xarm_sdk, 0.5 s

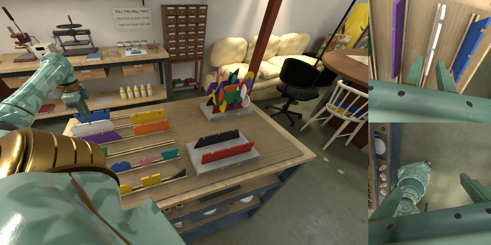R 353 -289 293, 0 0 -100, 0 -100 0, 110. L 153 723 137, 1 -1 -100, 45 90 0, 26. Base. Head 46 41. Camera 117 61 523, 52 54 -66, 72 -69 0
right.set_servo_cartesian([353.4, -289.2, 293.1, -180.0, 0.0, 0.0])
right.set_gripper_position(850)
left.set_servo_cartesian([153.1, 722.6, 136.7, -179.9, 0.8, 153.5])
left.set_gripper_position(199)
base.move(0.0, 0.0, 0.0)
head.move(46.0, 40.9)

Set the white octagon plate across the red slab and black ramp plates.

right.set_servo_cartesian([353.6, -289.2, 292.9, -180.0, 0.0, 0.0])
left.set_servo_cartesian([143.5, 733.7, 112.6, -180.3, 0.2, 153.6])
